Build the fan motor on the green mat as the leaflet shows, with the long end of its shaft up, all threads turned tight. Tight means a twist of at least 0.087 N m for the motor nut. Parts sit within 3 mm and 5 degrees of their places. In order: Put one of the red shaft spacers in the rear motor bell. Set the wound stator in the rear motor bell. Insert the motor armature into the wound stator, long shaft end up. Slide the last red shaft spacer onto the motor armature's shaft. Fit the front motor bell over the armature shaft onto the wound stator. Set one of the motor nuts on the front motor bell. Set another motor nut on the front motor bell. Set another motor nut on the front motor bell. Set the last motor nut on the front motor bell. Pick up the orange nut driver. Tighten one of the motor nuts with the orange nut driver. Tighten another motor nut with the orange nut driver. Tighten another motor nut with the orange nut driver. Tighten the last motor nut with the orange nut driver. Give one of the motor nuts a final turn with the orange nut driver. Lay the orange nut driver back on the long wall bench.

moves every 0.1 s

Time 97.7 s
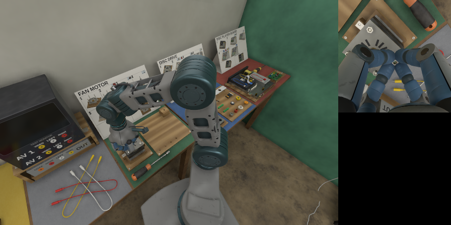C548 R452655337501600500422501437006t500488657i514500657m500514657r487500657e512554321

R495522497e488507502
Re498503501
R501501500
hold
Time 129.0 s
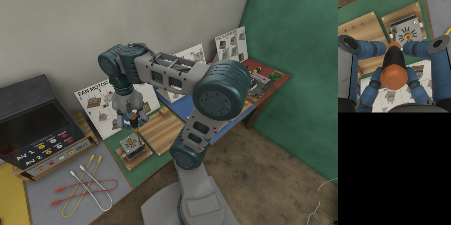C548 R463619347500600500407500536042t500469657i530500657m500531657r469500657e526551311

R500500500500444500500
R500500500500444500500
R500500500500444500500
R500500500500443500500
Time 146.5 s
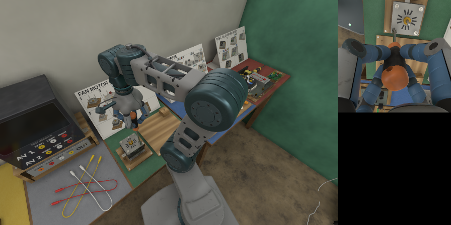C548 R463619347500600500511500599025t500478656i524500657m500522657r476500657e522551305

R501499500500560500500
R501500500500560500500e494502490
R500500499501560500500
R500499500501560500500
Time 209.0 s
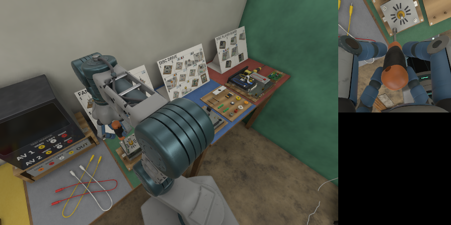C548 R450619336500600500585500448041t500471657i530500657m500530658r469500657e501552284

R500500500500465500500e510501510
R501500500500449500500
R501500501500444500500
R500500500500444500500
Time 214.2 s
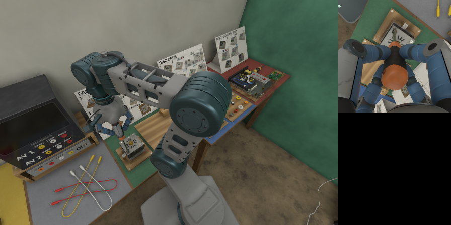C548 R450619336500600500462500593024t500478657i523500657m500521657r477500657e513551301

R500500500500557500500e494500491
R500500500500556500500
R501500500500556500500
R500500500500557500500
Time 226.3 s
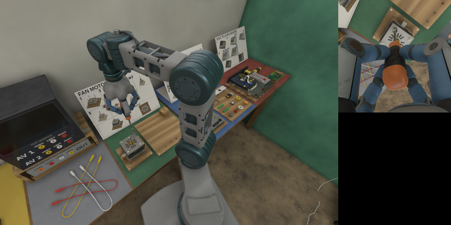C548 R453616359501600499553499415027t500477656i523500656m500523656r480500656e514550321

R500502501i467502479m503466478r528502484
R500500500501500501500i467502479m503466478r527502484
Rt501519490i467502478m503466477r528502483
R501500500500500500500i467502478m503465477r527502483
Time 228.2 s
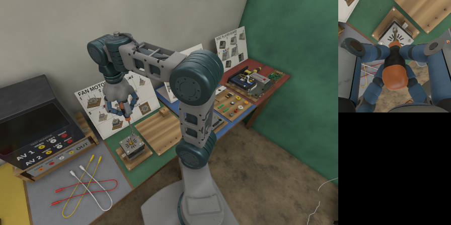C548 R453617359500600500557500418027t500477656i523500656m500523656r480500656e514550321

R500497500t501519491i466502478m503466478r527502485
R500497500i466502478m503465477r527502484
Ri466502478m503465477r527502484
Ri466502478m503465477r527502484
Ri466502478m503465477r527502484
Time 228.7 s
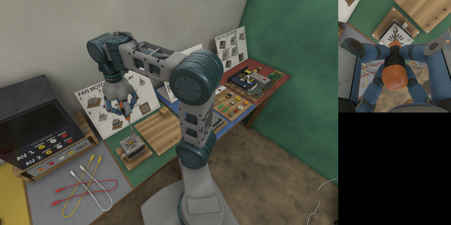C548 R453617359500600500557500418027t500477656i523500656m500523656r480500656e514550321

Ri466502477m503465477r527502484
R498501500i466502477m503465477r527502484
Ri466502477m503465477r527502484
Ri466502477m504465477r527502484
R500501500i466502477m504465477r527502484
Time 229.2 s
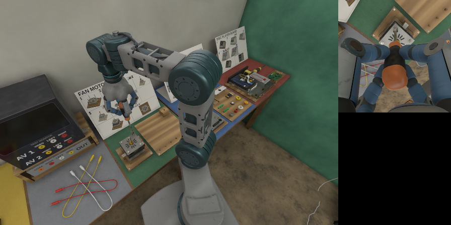C548 R452617359500600500557500418027t500477656i523500656m500523656r480500656e514551321

R500503500i466502477m504465477r526502484
R500503500i466502477m504465477r526502484
Rt501519491i466502478m504465477r526502485
R500500500t501519491i466502478m504465477r526502485
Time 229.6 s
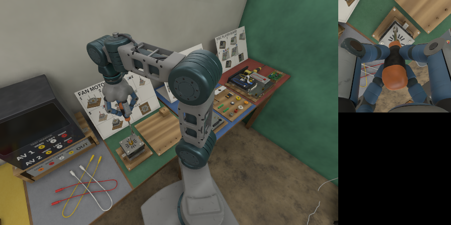C548 R452618359500600500557500418027t500477656i523500656m500523656r480500656e514551321

Rt501519491i466502478m504465477r526502485
Rt501519491i466502478m504465477r526502485
R501500500500513500500t501515493i472502483m504470482r521502489
R501501501500536500500t501512495i475502486m504474485r517502491
R502503501500553500500t501510496i478502488m504476487r514502493
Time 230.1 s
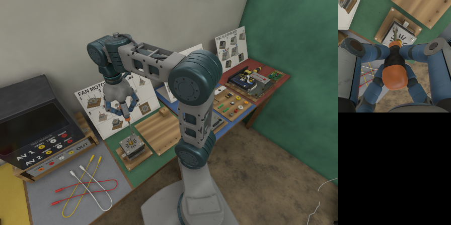C548 R452618359500600500536500407027t500477656i523500656m500523656r479500656e514550321

R502504501500559500500t501509496i480502489m504478488r512502494
R502502501500560500500t501508497i481502490m504480489r510502495
R501501501500560500500t501507497i482502491m504481490r509502496
R500501500500560500500t501507498i483502492m504482491r508502497
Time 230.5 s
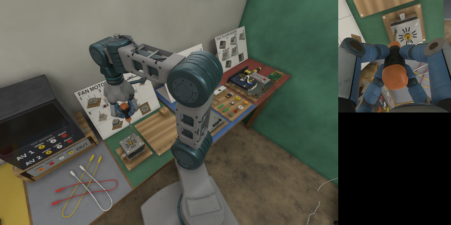C548 R453619360499600501451500413028t500476657i523500656m500523656r479500656e513550319

R500501500499560499500t501507498i484502492m504482491r508502497
R500500500499560499500t501507498i484502492m504482491r508502497
R500500500500560500500t501506497i484502492m504483491r507502497
R500500499500560500500t501506497i484502491m504483491r507502497
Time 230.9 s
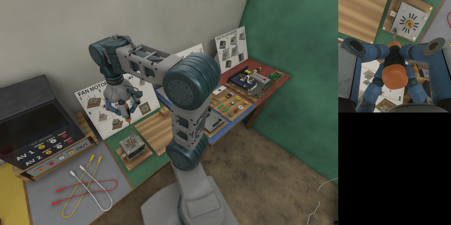C548 R453620360500600500402500483028t500476657i523500656m500523657r478500656e511550317

R500500500500560500500i484502492m504483492r507502498
R500500500500560500500t501506498i484502492m504483492r507502497
R500500500500560500500t501506498i484502492m504483492r507502497e497500496
R500500500500560500500t501506498i484502492m504484492r507502497
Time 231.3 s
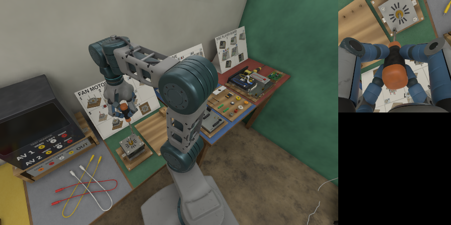C548 R453620360500600501425500566029t500476657i523500656m500523656r478500656e509550314

R500500501500560501500t501506498i484502492m504484492r507502497
R500500500500560501500t501506498i484502492m504484492r507502497
R500500499500560500500t501506498i484502492m504484492r507502498
R500500500500560500500t501506498i484502492m504484492r507502498
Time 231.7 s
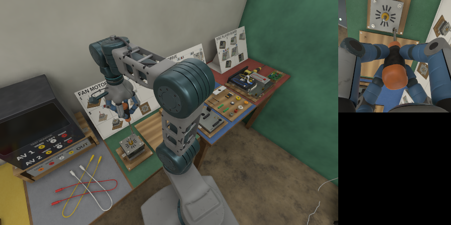C548 R453620360500600500503500600029t500476657i523500656m500524656r478500657e506550311

R500500500500560501500t501506498i484502492m504484492r507502498
R500500500500560501500t501506498i484502492m504484492r507502497
R500500500500560500500t501506498i483502492m504484492r507502497
R499500500500560500500t501506498i484502492m504484492r507502497
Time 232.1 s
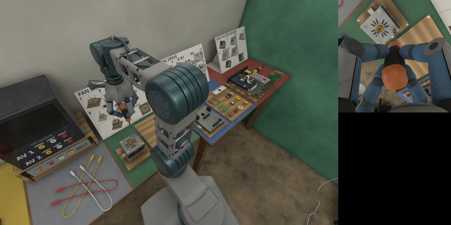C548 R453620360500600499580500560029t500476657i523500656m500524656r478500657e502550307

R500500500501560500500t501506498i484502492m504484492r507502497
R501500500501560500500t501506498i484502492m504484492r507502497
R500500500500560500500t501506498i484502492m504484492r507502497
R500500500500550499500i484502492m504484492r507502497
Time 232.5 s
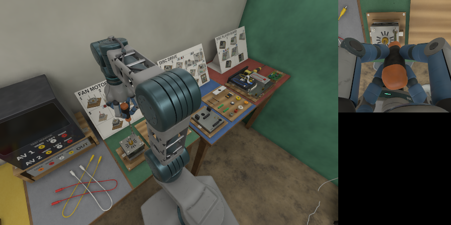C548 R453619360499600500597501476029t500476657i523500656m500524656r478500657e498550303

R500500500500534499500i484502492m504484492r507502497
R500500500501522500500t501506497i484502492m504484492r507502497
R500500501501518500500t501506497i484502492m504484492r507502497
R500500500500518499500t501505498i486502493m503486494r505502498
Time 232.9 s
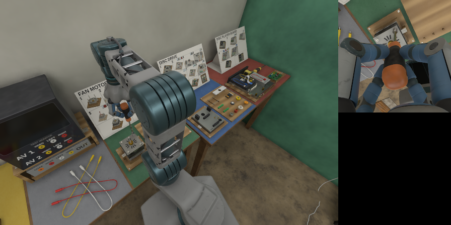C548 R453620360499600500580501440029t500476657i523500656m500524656r478500657e495550301

R500500500500518499500t501506498i484502493m503485493r506502498
R500500500500517500500t500505498i487502494m503487494r506502498e488500492
R500500500500511500500t500502499i495501498m501495498r502501499
R500500499500505499500t500499500i501500500m500501500r499500500e491500494
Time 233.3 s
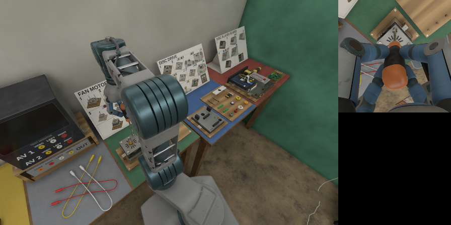C548 R453619360499600500564500423029t500476657i524500656m500524657r478500657e492550300

R501500501t500497500i503500500m500503500r497500500
Rt500496500i503500500m500503500r496500500
hold
Rm500502500r495500500
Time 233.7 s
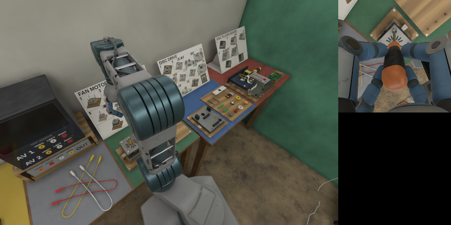C548 R453620360500600500563499422036t500472657i527500657m500527657r475500657e490550299

Ri502500500m500502500
Rt500499501i502500501m500502501r496500501
R500500500500498500500i503500501
R500500500500479500500t500499501m500502501
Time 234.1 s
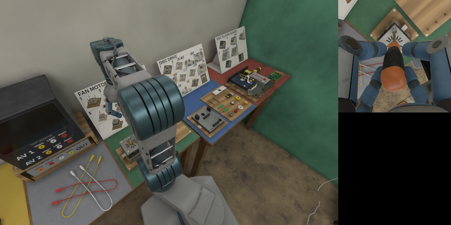C548 R453620360500600500564499423040t500470657i529500657m500529658r470500657e490550299

R500500500500456501500t500499500m500501500r499500500
R501500500500444501500
R501500500500442500500
R500500500500442500500
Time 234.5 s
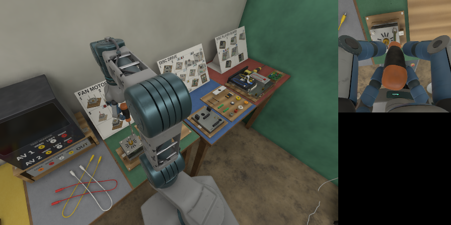C548 R453620360500600500599500486041t500470657i530500657m500530658r470500657e494550301

R500500500500442500500
R500499500500442500500
R500499500500442500500
R500500500499442500500
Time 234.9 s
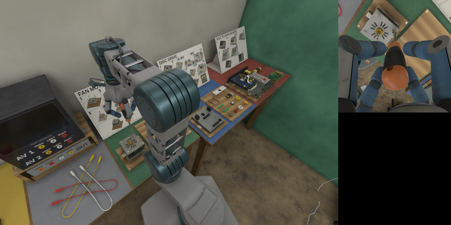C548 R453619360500600501575499566042t500470657i530500657m500530658r470500657e498550304

R501500500499442500500
R500500500500442500500
R500500500500442500500
R500500500499442500500
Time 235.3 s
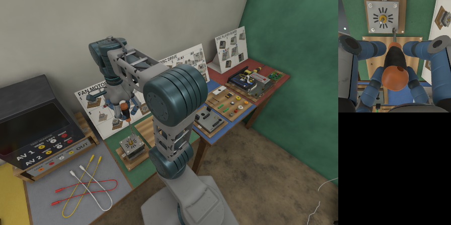C548 R453619360500600501499499600042t500470657i530500657m500530658r470500657e502550307

R500500501499442500500
R500500501500442500500
R500499500500442500500
R500499500499443500500
